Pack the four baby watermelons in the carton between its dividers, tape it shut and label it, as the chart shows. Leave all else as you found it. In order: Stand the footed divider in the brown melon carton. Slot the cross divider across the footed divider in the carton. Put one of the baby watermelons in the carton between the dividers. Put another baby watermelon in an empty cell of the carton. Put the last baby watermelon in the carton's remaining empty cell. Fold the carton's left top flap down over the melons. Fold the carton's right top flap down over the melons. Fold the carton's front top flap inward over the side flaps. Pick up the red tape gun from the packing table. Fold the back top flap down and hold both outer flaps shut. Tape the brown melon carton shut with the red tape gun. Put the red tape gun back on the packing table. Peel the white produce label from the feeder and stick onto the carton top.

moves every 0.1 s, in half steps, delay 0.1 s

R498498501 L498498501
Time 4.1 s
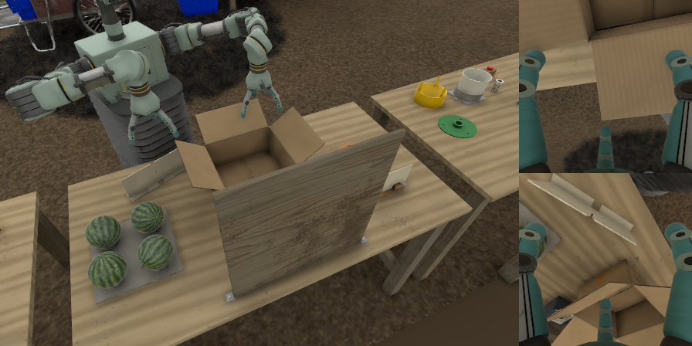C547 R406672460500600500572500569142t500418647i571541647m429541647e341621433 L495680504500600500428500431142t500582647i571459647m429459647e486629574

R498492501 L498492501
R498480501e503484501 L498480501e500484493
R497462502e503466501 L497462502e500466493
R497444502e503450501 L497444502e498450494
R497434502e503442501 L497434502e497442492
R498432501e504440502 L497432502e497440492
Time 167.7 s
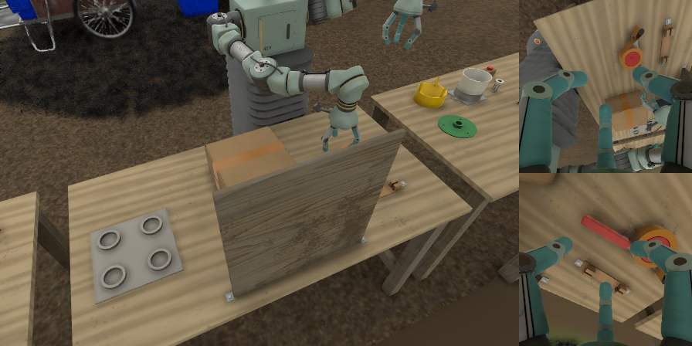C547 R563684454499600503585499553071t500450647i535520647m465520647e501637485 L618630525487598485562496422054t500543647i527484647m473485647e642601596

Rt500512500i489494500m511494500 Lt500488500i489506500m511506500
Rt500512500i495497500m505497500 Lt500487500i489506500m511506500
Rt500513500i495497500m505497500 Lt500487500i495503500m505503500
Rt500513500m503498500 Lt500487500i495503500m505503500
Rt500506498i491494497m510494497 Lt500489499i498501499m502501499 B499498502
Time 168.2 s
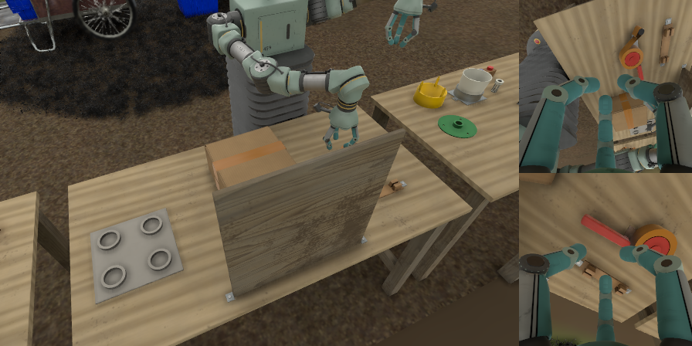C547 R563684454499600503585499553040t500470647i523513647m476514647e501636485 L618630525488598485562496422020t500521647i514492647m486492647e642601596

Rt500501500i499499500m502499500 Lt500491496i485509493m515508493 B496492506
Rt500502500 Lt500496500i498501500m501501500 B492485512
Ri503502501 Lt500492496i490506494m510506494 B489477519
Rt500503500 Lt500503502i504497502m496497502 B486470524
Rm499500500 Lt500501501 B483463529
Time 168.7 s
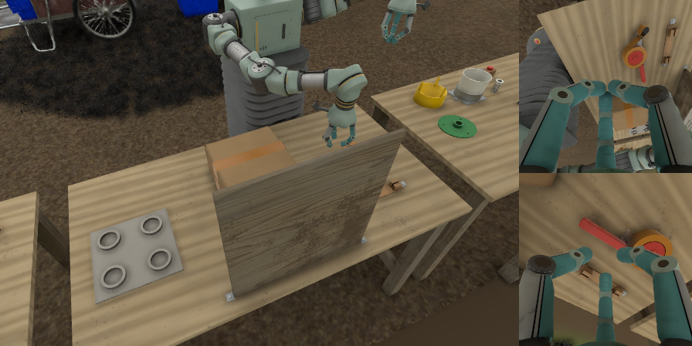C547 R561684457499600503582499557034t500474647i521512647m479512647e498636485 L613630531488598484566496425001t500511644i506497644m493497644e636601601

B480458534
B478452539
B476447543
R494496502500500500500 Lm499500501 B474443546
B472440548
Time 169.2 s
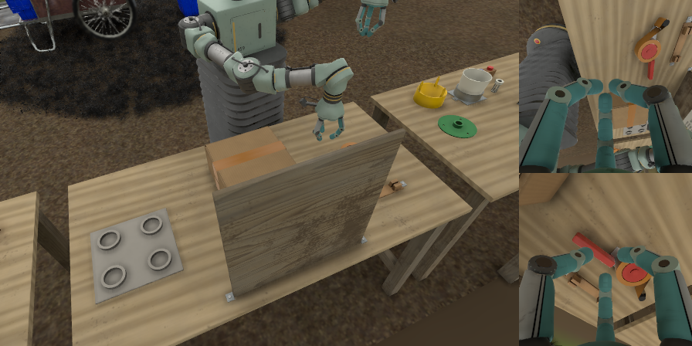C547 R552684466498600503573499568034t500475647i522513647m478512647e487636485 L593630547490598483576496435009t500513646i510494646m490494646e608601618

B471438550
B471436552
R497498502 B471435553
B471435552
B471436551
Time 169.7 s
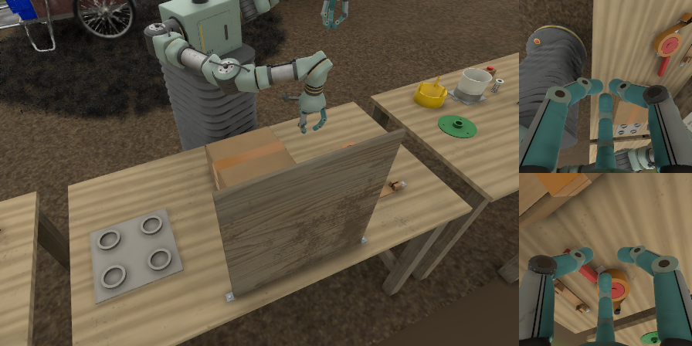C547 R537684478497600503558499582034t500475647i522513647m478512647e468636483 L560629565494598481588496452010t500514646i511494646m489494647e555601639

B472437550
B473440548
B475444545
B476448542
B478453538
